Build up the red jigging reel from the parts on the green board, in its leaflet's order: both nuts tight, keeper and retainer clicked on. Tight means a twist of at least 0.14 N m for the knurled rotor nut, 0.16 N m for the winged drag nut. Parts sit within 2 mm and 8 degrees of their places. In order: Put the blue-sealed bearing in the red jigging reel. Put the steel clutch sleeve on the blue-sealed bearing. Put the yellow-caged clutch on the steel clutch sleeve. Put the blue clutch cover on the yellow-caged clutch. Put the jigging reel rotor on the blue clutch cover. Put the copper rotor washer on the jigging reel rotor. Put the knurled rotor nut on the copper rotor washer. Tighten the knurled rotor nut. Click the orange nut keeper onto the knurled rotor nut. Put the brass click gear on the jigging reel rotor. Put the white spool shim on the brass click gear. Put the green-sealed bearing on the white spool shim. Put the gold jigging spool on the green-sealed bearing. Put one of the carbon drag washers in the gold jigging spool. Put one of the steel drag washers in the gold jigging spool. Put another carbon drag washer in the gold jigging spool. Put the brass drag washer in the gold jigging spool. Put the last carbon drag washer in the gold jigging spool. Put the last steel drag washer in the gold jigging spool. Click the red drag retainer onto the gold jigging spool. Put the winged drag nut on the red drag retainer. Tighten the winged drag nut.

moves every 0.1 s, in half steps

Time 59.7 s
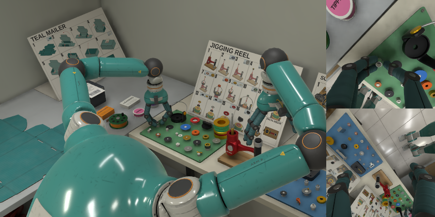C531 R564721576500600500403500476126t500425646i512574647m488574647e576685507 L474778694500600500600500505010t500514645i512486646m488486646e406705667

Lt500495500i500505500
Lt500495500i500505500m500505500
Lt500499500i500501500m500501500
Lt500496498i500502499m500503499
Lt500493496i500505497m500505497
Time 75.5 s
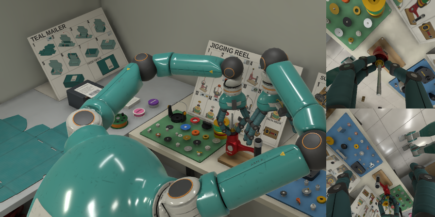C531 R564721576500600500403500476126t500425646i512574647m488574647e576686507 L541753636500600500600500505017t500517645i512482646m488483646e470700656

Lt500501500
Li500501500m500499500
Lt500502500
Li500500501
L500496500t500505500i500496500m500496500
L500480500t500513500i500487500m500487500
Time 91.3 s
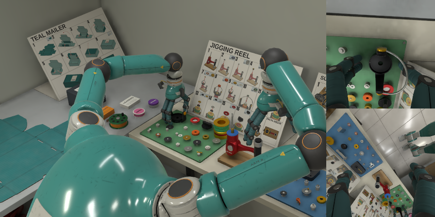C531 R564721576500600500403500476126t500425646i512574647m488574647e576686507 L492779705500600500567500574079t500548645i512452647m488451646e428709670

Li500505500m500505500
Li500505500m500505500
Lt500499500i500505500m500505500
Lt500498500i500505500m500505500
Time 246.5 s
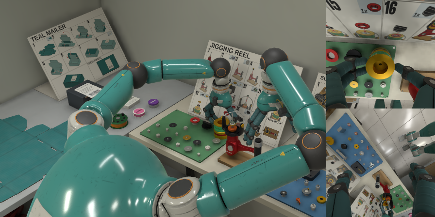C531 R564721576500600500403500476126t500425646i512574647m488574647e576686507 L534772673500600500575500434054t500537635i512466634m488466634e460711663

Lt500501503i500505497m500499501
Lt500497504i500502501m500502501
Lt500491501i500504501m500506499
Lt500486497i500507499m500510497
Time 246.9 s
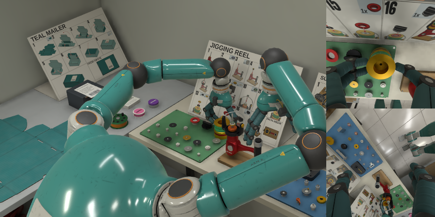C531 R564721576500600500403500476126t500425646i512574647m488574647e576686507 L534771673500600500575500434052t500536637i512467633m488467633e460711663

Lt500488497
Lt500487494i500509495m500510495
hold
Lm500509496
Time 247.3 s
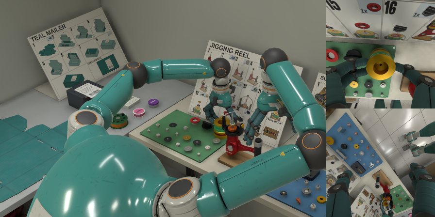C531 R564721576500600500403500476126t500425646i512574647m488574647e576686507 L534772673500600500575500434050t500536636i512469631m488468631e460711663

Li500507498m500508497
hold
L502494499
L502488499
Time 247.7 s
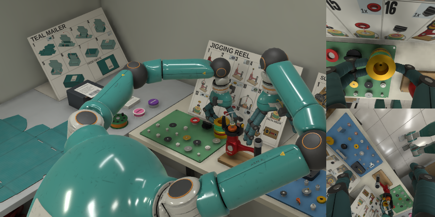C531 R564721576500600500403500476126t500425646i512574647m488574647e576686507 L534771673500600500575500434050t500536635i512468631m488468631e460711663

L500476500
L498464501
L499446498
L501428497
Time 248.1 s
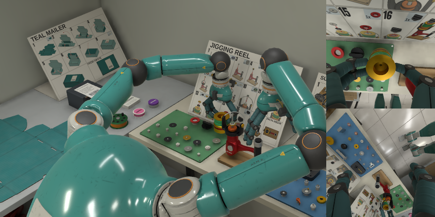C531 R564721577500600500403500476126t500425646i512574647m488574647e576686507 L534765673500600500575500434050t500536635i512468631m488468631e460707663

L503414490
L504406481
L506406470500502500500
L508410458
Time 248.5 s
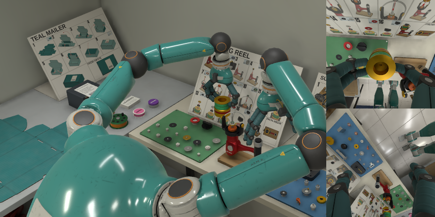C531 R564721576500600500403500476126t500425646i512574647m488574647e576686507 L535744669500600500574500433050t500536635i512468631m488468631e462698660

L510416447
L512424437
L512436427t500487495i500507499m500508498e522460474
L514446420e521462472
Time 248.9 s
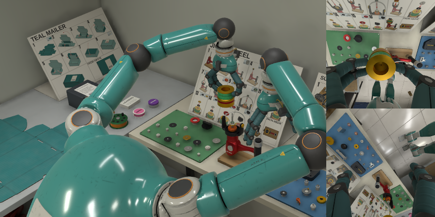C531 R564721576500600500403500476126t500425646i512574647m488574647e576686507 L537729657500600500574500433050t500536635i512468631m488468631e466690656

L515454417e520458469
L514466420e518460469
L510486438
L507510463
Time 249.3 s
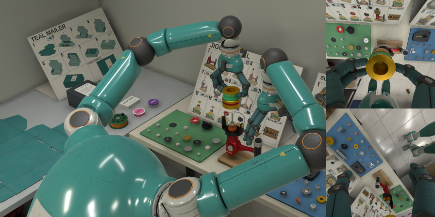C531 R564721576500600500403500476126t500425646i512574647m488574647e576686507 L541720638500600500574500433050t500535635i512468631m488468631e470682650

L502516484
L500510496
hold
hold
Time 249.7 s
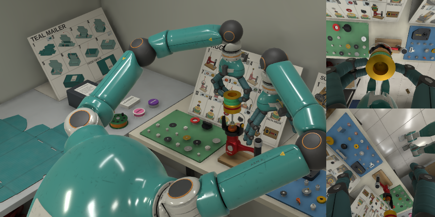C531 R564721576500600500403500476126t500425646i512574647m488574647e576686507 L541722636500600500574500433050t500535635i512468631m488467631e470683650

hold
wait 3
L501518502
L499536503
L499546503
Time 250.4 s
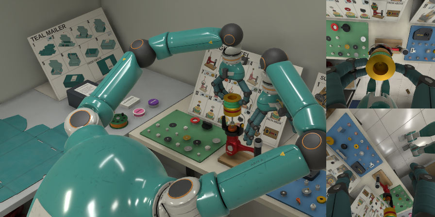C531 R564721576500600500403500476126t500425646i512574647m488574647e576686507 L541726637500600500574500433050t500535635i512468631m488467631e470685651

L501542502
L500532500
L500522500
L500516500
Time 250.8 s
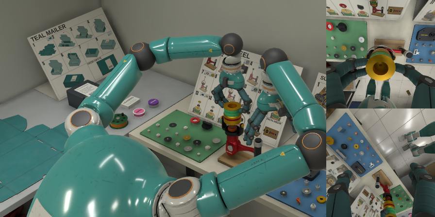C531 R564721576500600500403500476126t500425646i512574647m488574647e576686507 L541733637500600500574500433050t500535635i512468631m488467631e469689653

L500516500
L500522500
L500528500
L500526500
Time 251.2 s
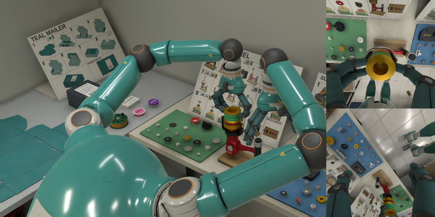C531 R564721576500600500403500476126t500425646i512574647m488574647e576686507 L541738637500600500574500433050t500535635i512468631m488467631e469691654

L500518500
L500508500
Li500507500m500508499
hold
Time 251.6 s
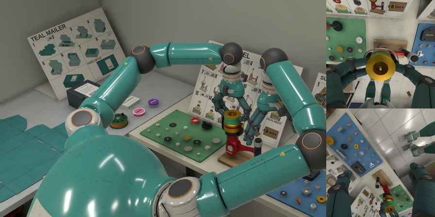C531 R564721576500600500403500476126t500425646i512574647m488574647e576686507 L541741637500600500574500433050t500535635i512468631m488467631e469692654

hold
Lt500494498i500504499m500505499
Lt500501500i500501499m500501499
Lt500502502i500499501m500499501
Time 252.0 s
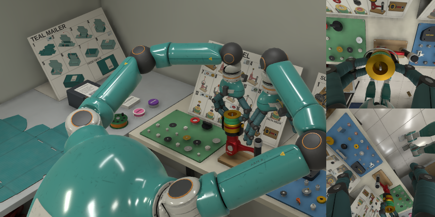C531 R564721576500600500403500476126t500425646i512574647m488574647e576686507 L541741637500600500574500433052t500536635i512467633m488466632e469692654

L500500500t500502504i500497504m500498504
Lt500504505i500497505m500497505
Lt500504505i500497506m500497506
Lt500501502i500498504m500497504
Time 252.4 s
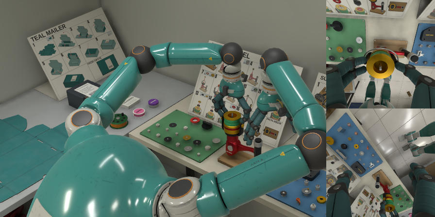C531 R564721576500600500403500476126t500425646i512574647m488574647e576686507 L541741637500600500574500433062t500541641i512462639m488462638e469692654

Lt500499499i500498502
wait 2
Lt500501499
Lt500501500
hold
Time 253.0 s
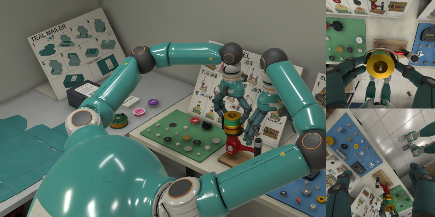C531 R564721576500600500403500476126t500425646i512574647m488574647e576686507 L541741637500600500574500433062t500540639i512461640m488461640e469692654

hold
L500482500500502500500t500495495i500508491m500509491
L495462504500506500500t500489493i500503499m500503499
L477460518500516500500t500494498i500503500m500503500
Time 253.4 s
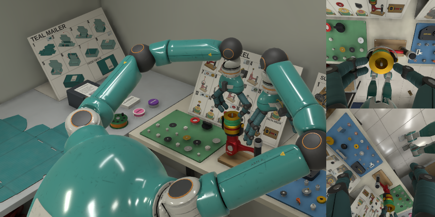C531 R564721576500600500403500476126t500425646i512574647m488574647e576686507 L540736638500600500572500430050t500533634i512465636m488466636e469691654

L454470535500526500500t500501499i500503496m500503496
L436492551500532500500t500496495i500503493m500503493
L426518559501532502500t500495495i500502495m500502495
L426538559499532503500t500500496i500503498m500503498e420516537
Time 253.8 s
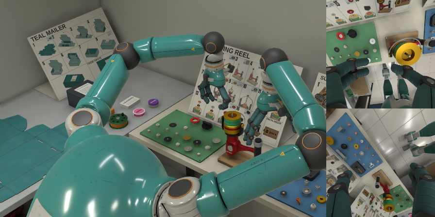C531 R564721576500600500403500476126t500425646i512574647m488574647e576686507 L528735647500600501556500417044t500530630i512469631m488469631e456691661

L430550553498532501500t500502499i500504500m500504500
L440564545500532500500t500501500
L451578538500530500500t500498501i500502500m500502500
L464590529500530500500t500497500
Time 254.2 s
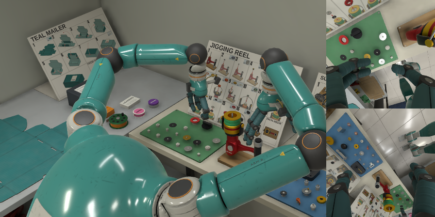C531 R564721576500600500403500476126t500425646i512574647m488574647e576686507 L514749657500600500534500406041t500531630i512473631m488473631e441697667

L476596520500532500500
L485594510500532500500
L493582503500532500500e496528506
L498562501500532500500
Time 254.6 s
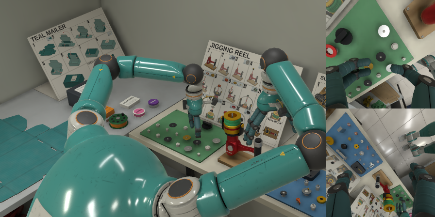C531 R564721576500600500403500476126t500425646i512574647m488574647e576686507 L510769660500600500510500401039t500529629i512473631m488473631e437705669

L500542500500528500500
L500522500500516500500
hold
L500500500
hold
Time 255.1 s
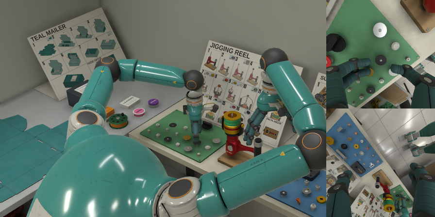C531 R564721576500600500403500476126t500425646i512574647m488574647e576686507 L510775660500600500497500400039t500529629i512473631m488473631e437708669

hold
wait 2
L502516499
L502530499
L502532499
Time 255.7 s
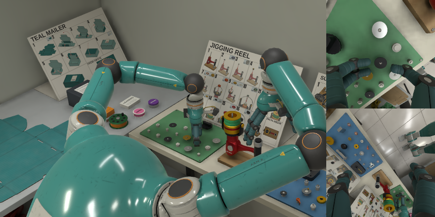C531 R564721576500600500403500476126t500425646i512574647m488574647e576686507 L511779660500600500497500400039t500529629i512473631m488473631e438709670

L500522500
L499514498
L499506498499502498500
L500500500
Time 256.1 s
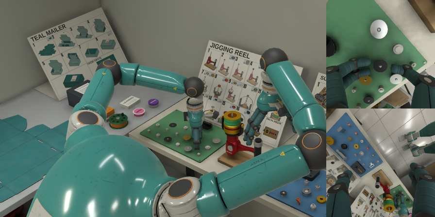C531 R564721576500600500403500476126t500425646i512574647m488574647e576686507 L511782660500600500496500400039t500529629i512473631m488473631e438711670

L500498500500500500500
Lt500496500i500505500m500504500
L500500500m500505500
Lt500496500i500505500m500505500
